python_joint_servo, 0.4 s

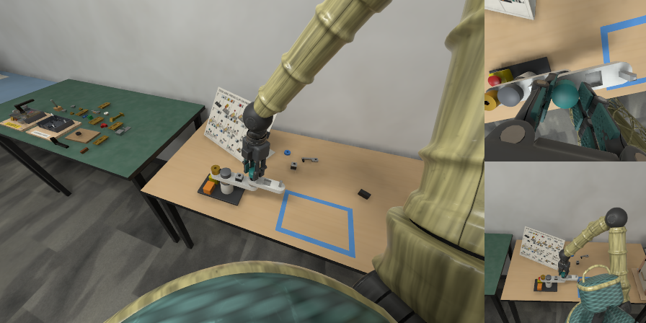R joints 152 16 14 131 -43 -31 110, 555 -191 190, 1 0 -100, -92 -40 -1, 37. Torso joints 645. Base. Head -16 45. Camera 128 -23 696, 68 -19 -71, -27 -96 0
arm.servo_j([2.650, 0.277, 0.236, 2.281, -0.752, -0.535, 1.925])
arm.gripper.move(0.037)
torso.move(0.645)
base.move(0.000, 0.000, 0.000)
head.move(-0.278, 0.786)

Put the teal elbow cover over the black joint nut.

arm.servo_j([2.640, 0.268, 0.230, 2.283, -0.756, -0.518, 1.928])
arm.gripper.move(0.029)
head.move(-0.276, 0.786)
